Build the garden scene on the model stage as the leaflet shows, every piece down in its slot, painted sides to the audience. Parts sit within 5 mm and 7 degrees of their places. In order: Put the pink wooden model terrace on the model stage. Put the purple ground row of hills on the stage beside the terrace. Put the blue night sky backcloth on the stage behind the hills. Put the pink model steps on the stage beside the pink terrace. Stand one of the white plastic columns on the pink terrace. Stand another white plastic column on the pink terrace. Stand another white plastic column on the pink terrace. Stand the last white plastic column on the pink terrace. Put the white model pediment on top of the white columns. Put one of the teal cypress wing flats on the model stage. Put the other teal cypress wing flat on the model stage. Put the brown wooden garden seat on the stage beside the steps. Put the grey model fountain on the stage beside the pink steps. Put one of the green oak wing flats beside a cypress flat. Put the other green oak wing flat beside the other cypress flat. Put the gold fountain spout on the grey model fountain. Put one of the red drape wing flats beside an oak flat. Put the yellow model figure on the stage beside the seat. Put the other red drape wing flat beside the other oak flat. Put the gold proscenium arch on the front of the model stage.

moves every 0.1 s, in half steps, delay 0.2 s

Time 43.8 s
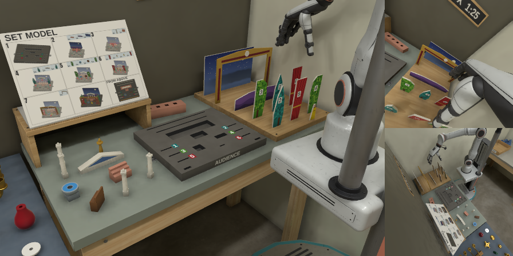C529 R601586571499600499450500587136t521485675i530648677m506649678r482650673l460647646e615500445

hold
B496503500
B485511500
R500498496 B472520500
B464525500
B463526500
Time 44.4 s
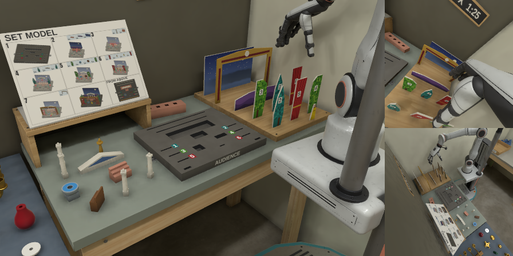C529 R600586564499600499450501586136t521485675i530648677m506649678r482650673l460647646e614500438

B471521500
B484511500
hold
hold
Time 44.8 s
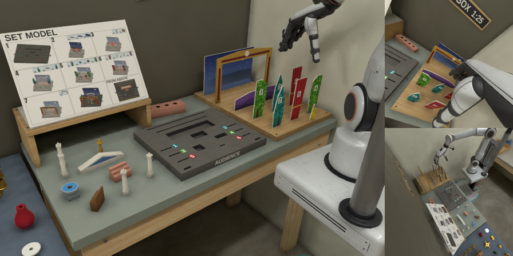C529 R599585547500600500450500587136t521484675i530648677m506649678r482650673l460647646e613500422

hold
hold
hold
hold
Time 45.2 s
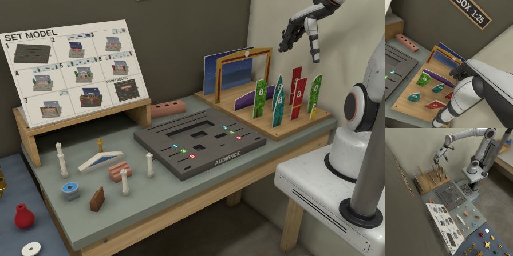C529 R599586549500600499450500586136t521484675i530648677m506649678r482650673l460647646e613500423

hold
R500500500
R500510500e500512500
R500528500e500528500
R501542497e500540500
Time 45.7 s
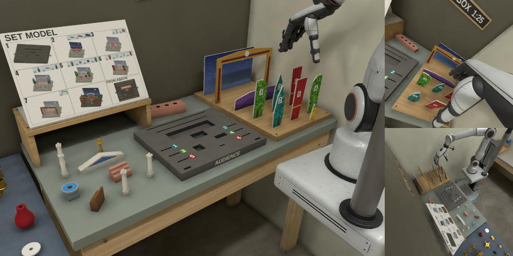C529 R599586549500600499450500587136t521484675i530648677m506649678r482650673l460647646e613501423

R502546499e500542500
R500544500e500542500
R500534500e500542500
R500518500e499530498
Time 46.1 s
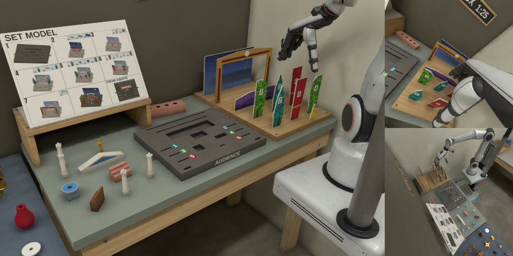C529 R599596549500600499450500586136t521484675i530648677m506649678r482650673l460647646e613509423

hold
hold
hold
hold
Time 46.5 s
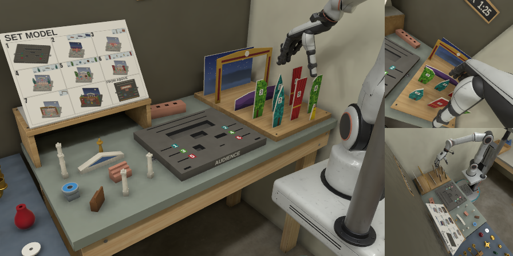C529 R599599549500600499450500586136t521484675i530648677m506649678r482650673l460647646e613513423

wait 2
Ri501500500m501500500r500485502l500497502
Ri503500500m502500500r501441491l502469509
Ri503500500m503500500r502417458l509424494
Rr503432425l510415454
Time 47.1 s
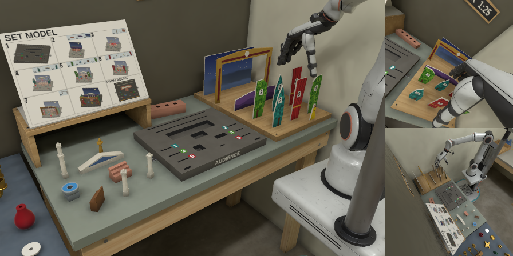C529 R599599549500600499450500586136t521485675i531648677m506649678r482638674l460644648e613513423

Rr502471436l506448436
Rr501495468l501488453
Ri501500500r501500492l499502479
Ri501498501r501500497l501501493
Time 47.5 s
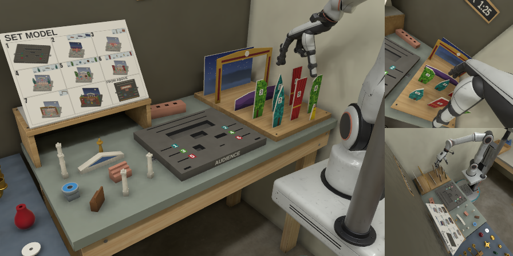C529 R599599549500600499450500587136t521484675i533648677m509649678r485557599l470553598e613513423

R483504502t500506501i500491501m500494500l501500496
R458508506t500511502i500486501m500488500r500500499
R437510509t500512501i500489500m500488500
R428510512t500512500i500490499m500488500
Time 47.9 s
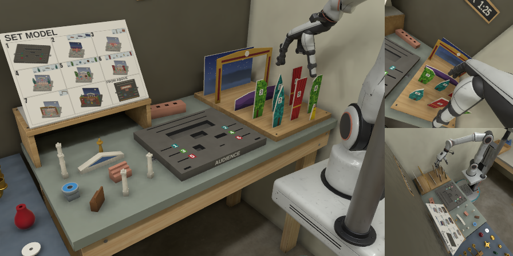C529 R597599549499600499450500587133t521488676i533641679m509645678r486557594l470555585e613513423

R424512514503502501500t500510500i500489500m500488500
R423512512t500511500i500488500m500488500
R420510511t500511500i500487500m500488500
R421510513t500510500i500488500m500488500
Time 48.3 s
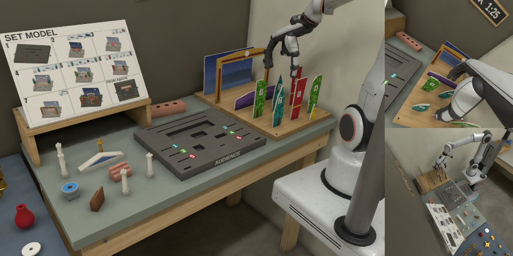C529 R581602552500600499451501587102t521503677i533626678m509628678r486557594l470555585e615513428

R423512512t500510500i500495500m500489500
R425512511t500509500i500497500m500495500
R423510512501502502500t500501500i500497500
R423512512t500510499i500492499m500494499r500501497l501501497
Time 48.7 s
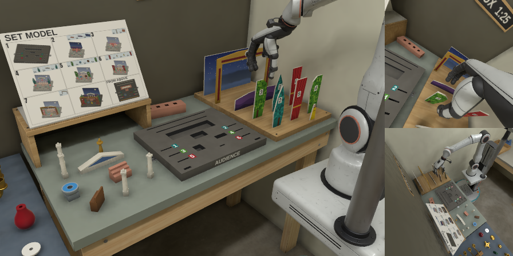C529 R564605555501600499451501587075t522517677i533613678m509614678r486557594l470555585e613512435

R423512512t500502500i500499500m500499500r499500500l501500500
R423512512502500504500t500509499i500497500m500495499r500500499l500500499
R423512512t500497500i500504500m500502500r500500502l500500501
R425512511i500503500
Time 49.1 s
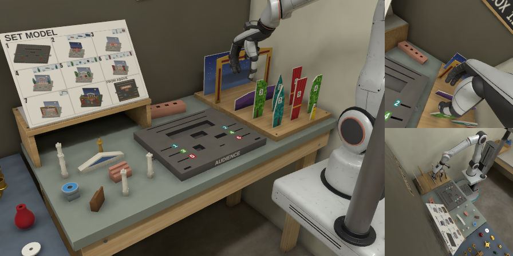C529 R547608558501600499452501588065t522523677i533609678m509611678r486557593l470555584e609513444

R425510511
R425512511501502502500
R426512513
R424512514
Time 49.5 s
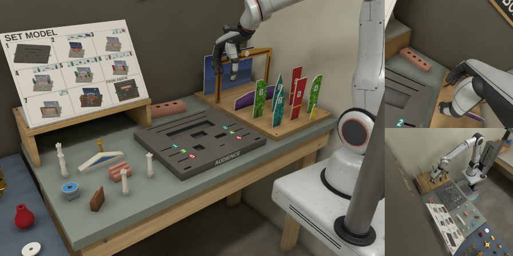C529 R530611561501600499452501588069t521521676i534612678m509612677r486557594l470556584e602515453

R423510512
R425512511
R425512511504502503500
R428510512
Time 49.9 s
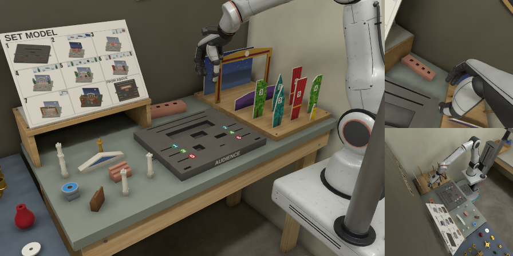C529 R513614564501600499453501588069t521521676i534612678m509612677r486557594l470556584e592520461

R427510510
R426510513
R426512513
R428512512501502502500
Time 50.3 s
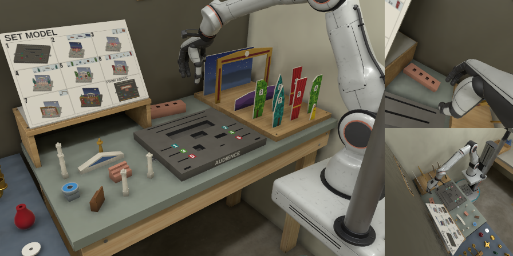C529 R497617567500600500454501589069t521521676i534612678m509612677r486557594l470556584e582526468

R429516511
R429524511
R438538511
R448552508
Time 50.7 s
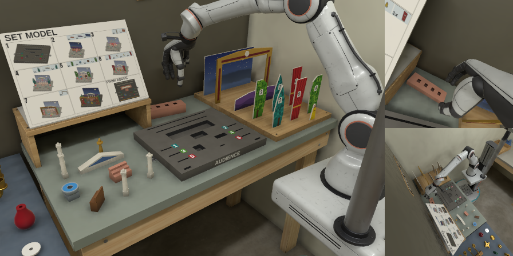C529 R480620570501600499455501589069t521521676i534612678m509612677r486557594l470556584e571535474

R465562506
R479570504
R492568502
R500562500
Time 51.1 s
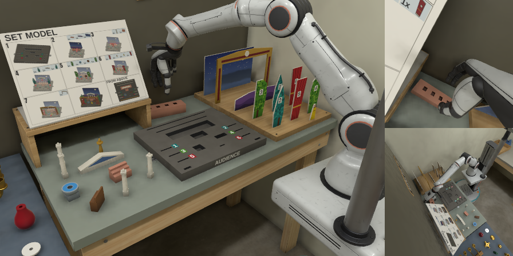C529 R469633572501600500455501589069t521521676i534612678m509612677r486557594l470556584e563544479

R504540498
R504514500
hold
R504496500500502500500
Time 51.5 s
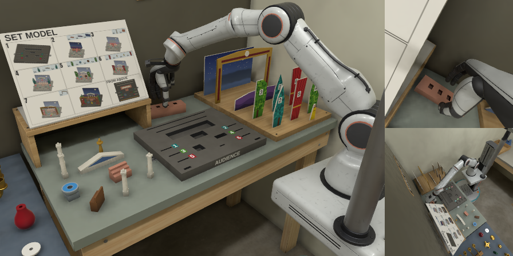C529 R468644573500600500455500589069t521521676i534612678m509612677r486557594l470556584e561546480

R502498499
hold
hold
hold
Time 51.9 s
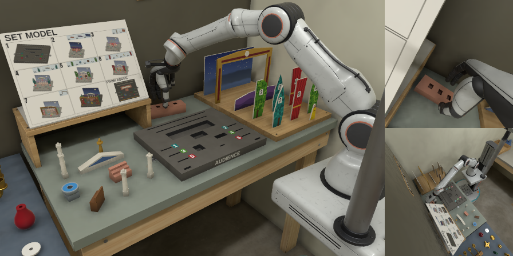C529 R468644573500600500456500590069t521521676i534612678m509612677r486557594l470556584e561547480

R504496500
R506494499
hold
hold
hold
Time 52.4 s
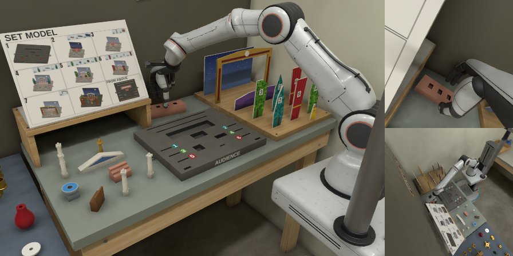C529 R469644573500600500455500590069t521521676i534612678m509612677r486557594l470556584e562546480

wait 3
R506514499
R509532500
R509536500
R504526500
R504512498
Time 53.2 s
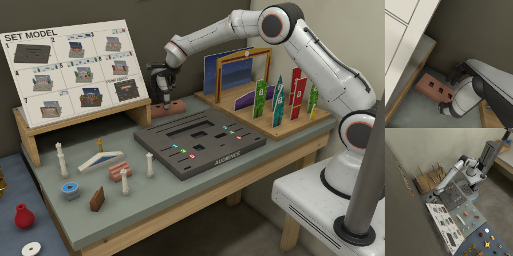C529 R470648573500600500456500590069t521521676i534612678m509612677r486557594l470556584e561548481

hold
hold
hold
hold
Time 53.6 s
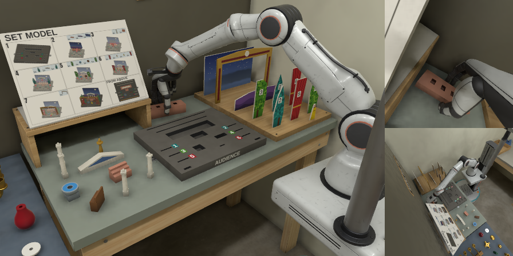C529 R470651573500600500456500590069t521521676i534612678m509612677r486557594l470556584e561548481

R503498501t500506500i500495500m500496500
hold
Ri500495500m500496500
Rt500504500i500495500m500496500
Ri500495500m500496500
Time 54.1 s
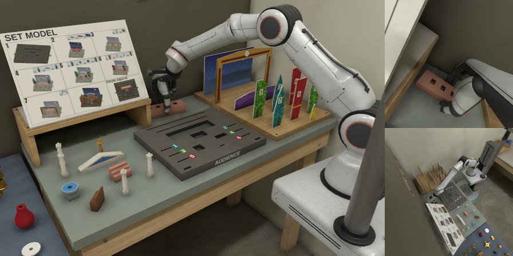C529 R470651573500600500456500590060t522526676i533607678m509608677r486557594l470556584e561548481

Rt500503500i500495500m500496500
Rt500503500i500495500m500496500
Rt500504500i500501500m500496500
Rt500499500i500501500m500496501
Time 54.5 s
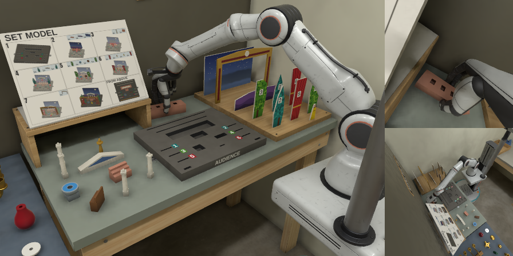C529 R470651573500600500456500590052t522529677i534602678m509603677r486557594l470556584e561548481

Rt500504500i500497500m500499500r500500499
Rt500511498i499493499m500496498r500500496l501500497
Rt501519496i499490498m500494497
R504482498t501519496m500493498r500500496l501501496
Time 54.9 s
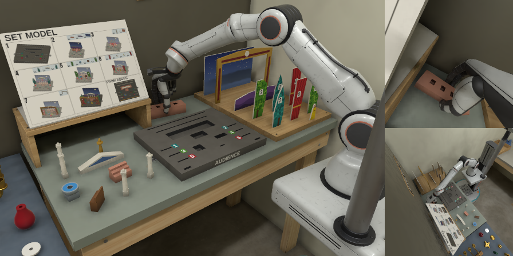C529 R470651573500600500456500590050t522530677i534601678m509601678r486557593l470556584e561548481

R504454498t501519496i499489498m500491498r500500496l501501496
R520432486r500500496
R545430464500496500500r500501496l500501497
R567448442500492500500t502519496r500501496l500501497
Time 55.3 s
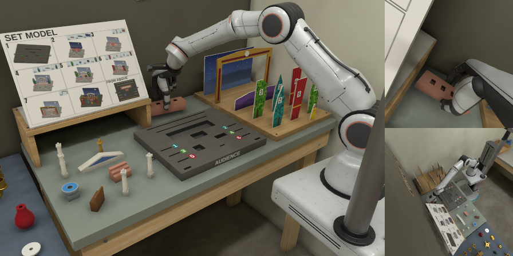C529 R471643572500600500455500590049t521531676i534601678m509601678r486557587l470557579e563544479

R578472425500492500500
R577490412497492499500r499501496l500501497
R569494402497490499500
R561494395496490497500
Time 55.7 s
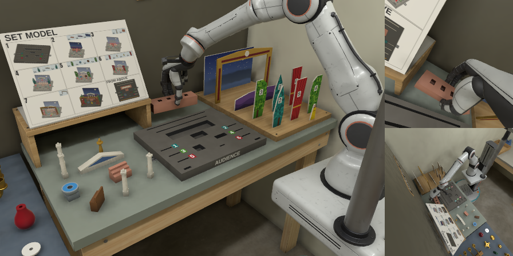C529 R486636556499600501450498587048t521531676i534601678m509601678r486558583l470558575e577528467

R553494392496490497500r500502498l500501498
R546500396496490497500
R538508407496492497500
R526522431496494497500
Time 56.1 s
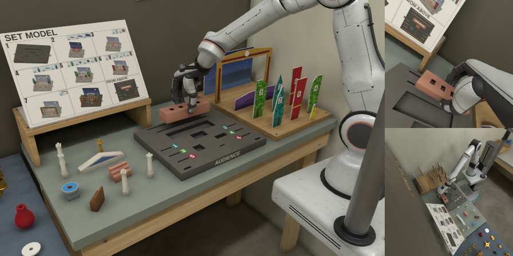C529 R497635534499600501444498583048t521531676i534601678m509601678r486560580l469559572e590518453

R512534467497496499500
R504532491
hold
R501502497
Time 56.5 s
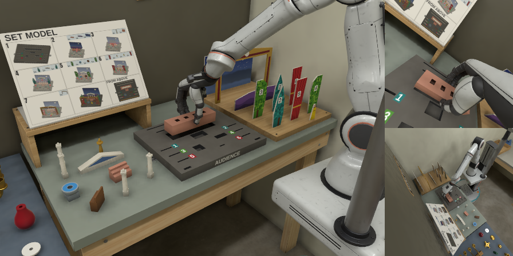C529 R501641525500600501442499581048t521531676i534601678m509601678r486560580l469560572e592517450

hold
R502498499
hold
hold
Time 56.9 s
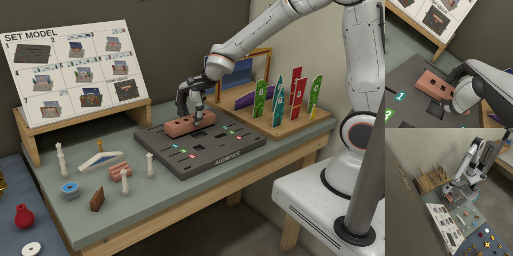C529 R500642525500600500442500581048t521531676i534601678m509601678r486560580l469560572e591517451

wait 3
R503502501
R505504502
R505506502502502499500
R505504502
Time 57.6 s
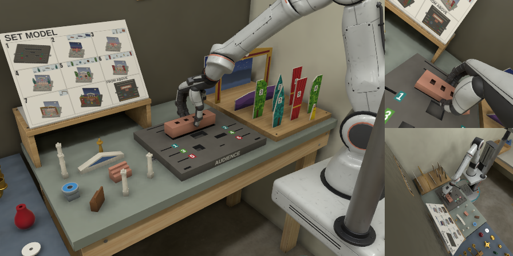C529 R501642525500600500442500581048t521531676i534601678m509601678r486560580l469560572e591517451

R503502501
R502500499
R502500499
R502502499
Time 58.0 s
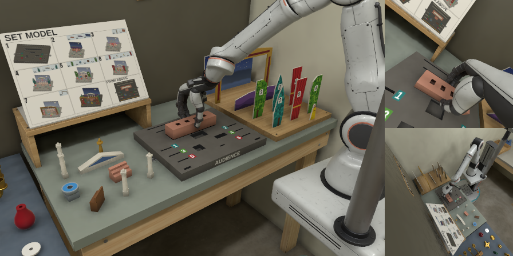C529 R501644526500600501442499582048t521531676i534601678m509601678r486560580l469560572e590517451

hold
R502500499
R502500499
R504504498
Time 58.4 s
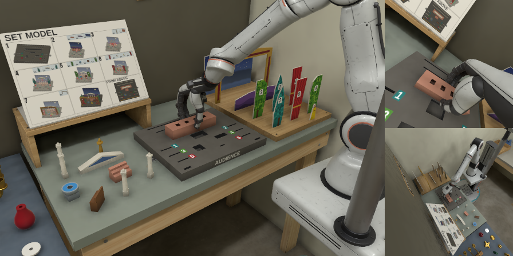C529 R501644526500600501442499582048t521531676i534601678m509601678r486560580l469560572e590518452

R504506498
R502508499
R502508499
R502508499
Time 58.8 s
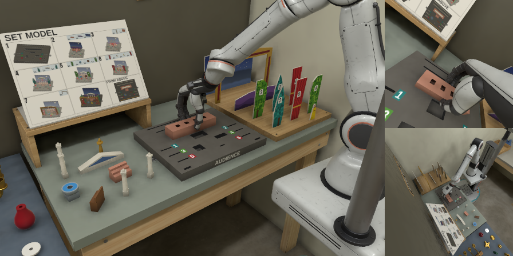C529 R501646526500600501442499582048t521531676i534601678m509601678r486560580l469560572e589518452

R502508499
hold
R502500499
hold
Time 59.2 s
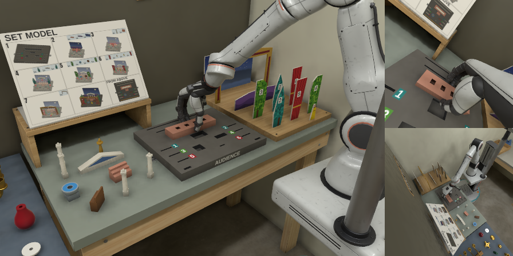C529 R501648526500600501442499582048t521531676i534600678m509601678r486560580l469560572e588518453

hold
Rt501510499i500495499m500496499
Rt500499500i500499500m500499500
Ri500501500m500501500
Rt500499500i500502500m500502500
R504500498t500499500i500502500m500502500
Rt500498500i500503500m500503500
